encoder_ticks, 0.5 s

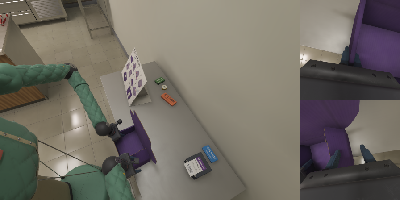R joints 71 47 -112 133 23 -78 100, 549 -139 939, 51 1 -86, 2 -100 0, 61. L joints 37 45 -85 123 14 -81 86, 532 117 825, 45 2 -89, 4 -100 0, 9. Torso joints 870. Base. Camera 529 -328 1814, 25 53 -81, 91 -41 2
2850,2586,775,3563,2307,1164,3187,61,2474,2555,1078,3453,2202,1125,3029,9,870,0,0,2048

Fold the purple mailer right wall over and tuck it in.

2797,2545,775,3453,2305,1262,3193,50,2474,2557,1073,3452,2194,1133,3022,0,870,0,0,2048
